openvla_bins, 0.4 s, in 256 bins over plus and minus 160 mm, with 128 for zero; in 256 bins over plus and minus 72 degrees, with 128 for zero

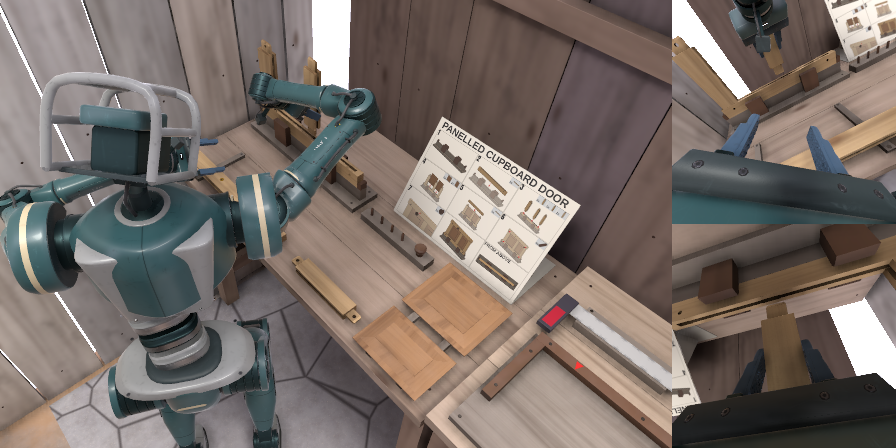R -74 -319 1553, 54 12 84, -63 -60 49, 48. L -325 -185 1488, 80 -16 58, 26 96 -9, 67. Base. Camera 1170, 1 -66 -75

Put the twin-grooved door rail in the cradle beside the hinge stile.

132 130 129 128 129 125 85 128 128 128 128 128 128 155 128 128 128
